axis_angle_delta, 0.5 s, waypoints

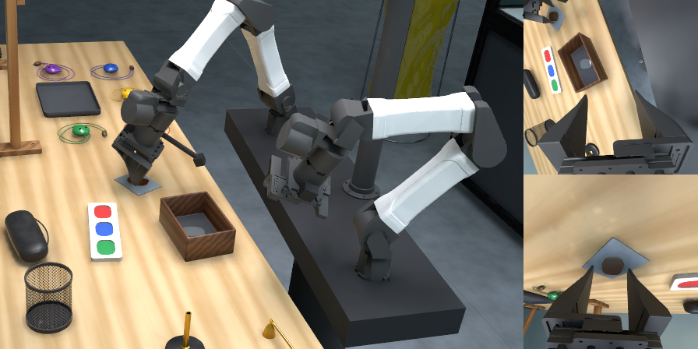R 438 -174 21, 42 -24 -88, 47 88 -2, 54. L 218 165 181, 26 -40 -88, -92 19 -35, 75. Camera 761 1436 994, -31 -81 -50, -95 29 12

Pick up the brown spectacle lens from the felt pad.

right position: 0.1 0.1 -0.5; rotation: 0.48 -0.67 -0.57 0.9
